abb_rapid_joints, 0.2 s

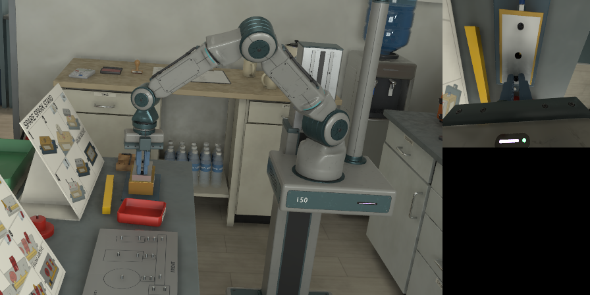R joints 60 43 -34 95 29 51 65, 119 -544 81, -1 -1 -100, -17 98 -1, 9. Torso joints 490. Base. Camera 1689 -457 734, -94 8 -34, 6 99 9
MoveAbsJ [60.1,42.8,-33.8,95.0,28.7,50.5,64.7], vmax, fine, tool0;
g_MoveTo 8.6;
Set_torso [489.7];
Set_base [0.0,0.0,0.0];

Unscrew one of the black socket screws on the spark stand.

MoveAbsJ [65.3,40.8,-26.1,94.9,22.4,48.9,37.4], vmax, fine, tool0;
g_MoveTo 0.4;
Set_base [0.1,0.0,0.0];
